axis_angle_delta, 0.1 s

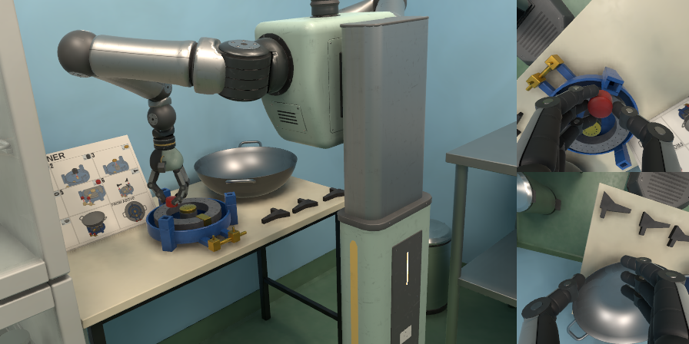R 473 -361 238, 0 0 -100, -34 94 0, 48, tips 0 -33 145, 23 32 146, 0 32 146, -23 32 146. L 449 228 158, 1 2 -100, 69 72 2, 29, tips 0 21 144, 23 -15 145, 0 -26 147, -23 -15 145. Base. Camera -767 910 684, 73 -61 -32, -66 -75 -7

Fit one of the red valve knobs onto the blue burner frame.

right position: 0.0 0.0 0.0; gripper: 4.8; thumb: 0.0 0.0 0.0; index: 0.0 0.0 0.0; middle: 0.0 0.0 0.0; ring: 0.0 0.0 0.0
left position: -4.8 -2.6 -2.6; rotation: -0.01 0.08 -1.00 7.8; gripper: 1.4; thumb: 0.0 -0.4 -0.1; index: 0.0 -0.2 0.1; middle: 0.0 1.1 -0.3; ring: 0.0 -0.1 0.0
base: 0.0 0.0 0.0
